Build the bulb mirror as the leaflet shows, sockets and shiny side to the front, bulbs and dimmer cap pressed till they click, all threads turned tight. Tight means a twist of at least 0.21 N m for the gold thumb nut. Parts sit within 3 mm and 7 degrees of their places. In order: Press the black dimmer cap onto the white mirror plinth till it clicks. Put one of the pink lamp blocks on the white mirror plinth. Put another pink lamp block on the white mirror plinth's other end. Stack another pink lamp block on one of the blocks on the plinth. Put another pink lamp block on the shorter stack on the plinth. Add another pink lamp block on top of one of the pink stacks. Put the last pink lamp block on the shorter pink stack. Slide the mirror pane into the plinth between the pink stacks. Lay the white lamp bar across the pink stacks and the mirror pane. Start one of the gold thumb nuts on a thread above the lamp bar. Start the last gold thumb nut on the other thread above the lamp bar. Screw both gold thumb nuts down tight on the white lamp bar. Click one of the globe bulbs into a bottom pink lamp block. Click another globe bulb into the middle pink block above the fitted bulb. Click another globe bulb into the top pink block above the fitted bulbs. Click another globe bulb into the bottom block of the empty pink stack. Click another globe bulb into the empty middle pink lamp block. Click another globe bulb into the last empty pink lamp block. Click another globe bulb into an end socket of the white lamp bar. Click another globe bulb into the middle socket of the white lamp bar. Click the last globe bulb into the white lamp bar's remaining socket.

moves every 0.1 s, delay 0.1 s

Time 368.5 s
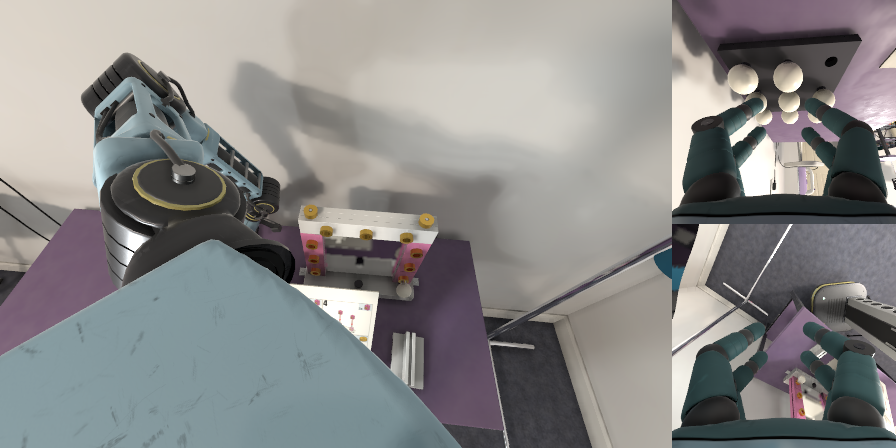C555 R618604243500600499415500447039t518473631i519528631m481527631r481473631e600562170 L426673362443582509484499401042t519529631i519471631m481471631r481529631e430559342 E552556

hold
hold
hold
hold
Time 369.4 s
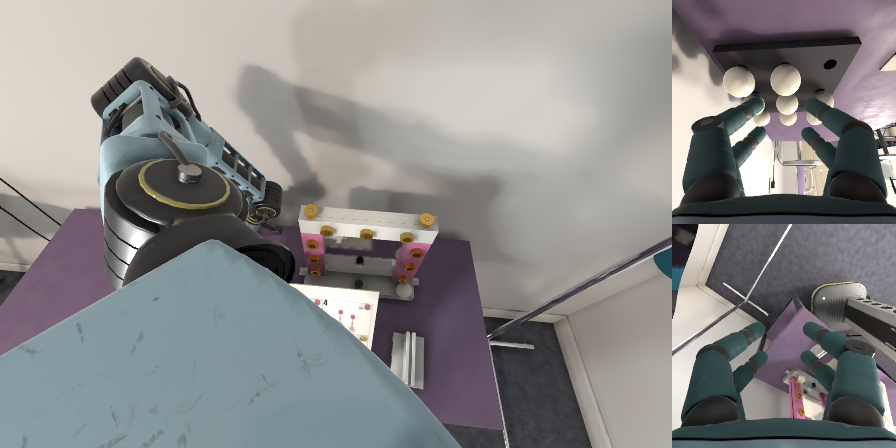C555 R618604243500600499415500447039t518473631i519528631m481527631r481473631e601562170 L427674361442581509484499401042t519529631i519471631m481471631r481529631e431559343 E552556

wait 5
L499509498
L499520497501500500500
L500527497
L500528498e518523503
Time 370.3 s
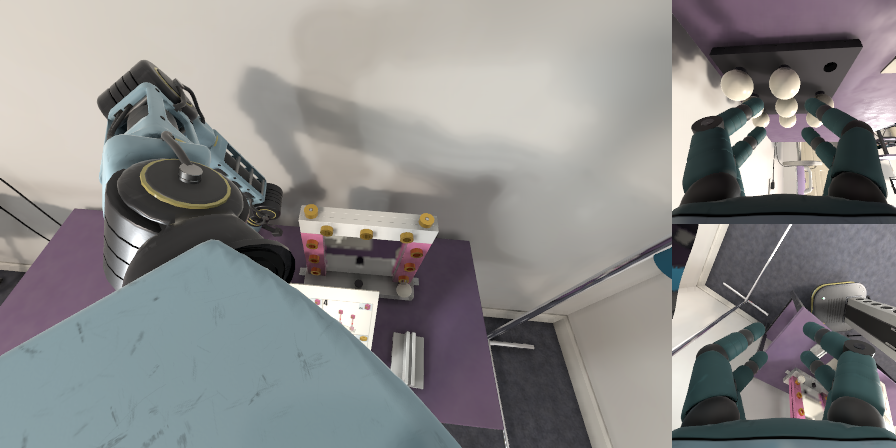C555 R618604244500600499415500447039t518473631i519528631m481527631r481473631e601562170 L426677361442581509484500401042t519529631i519471631m481471631r481529631e433561343 E552556

L501526499
L500523498
L500515498
hold
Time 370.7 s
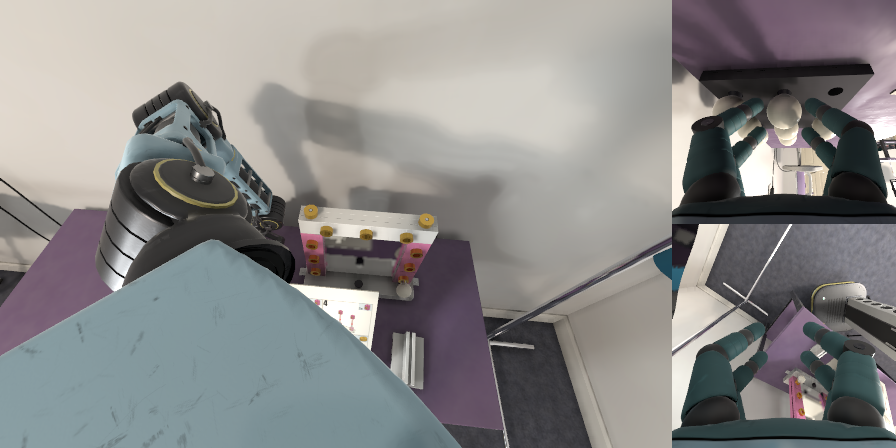C555 R618605243500600499415500447039t518473631i519528631m481527631r481473631e600562170 L426687361442581509484500401042t519529631i519471631m481471631r481529631e439569344 E552556

hold
hold
Lt500495500i500505500m500505500r500495500
hold
Lt500495500i500505500m500505500
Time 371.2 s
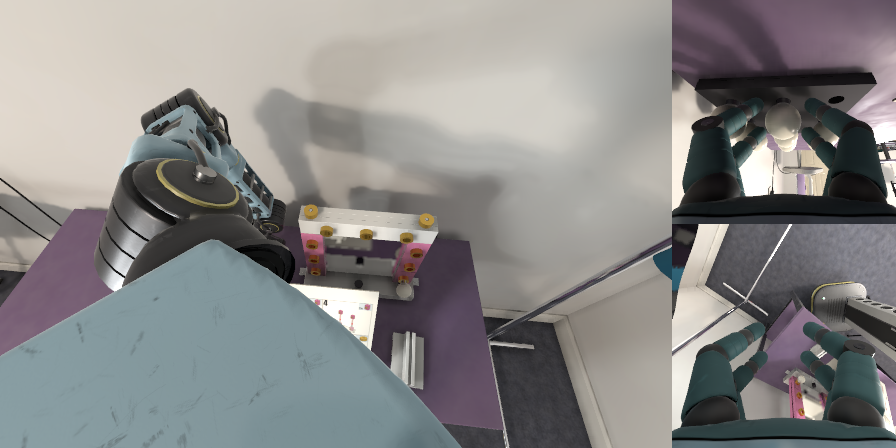C555 R618605243500600499415500447039t518473631i519528631m481527631r481473631e600562170 L427689361442581510484500401040t519528631i519472631m481472631r481528631e441571344 E552556

Lt500495500i500505500m500505500r500495500
Lt500495500i500505500m500505500
Lt500495500i500505500m500505500r500496500
Lt500495500i500505500m500505500r500496500
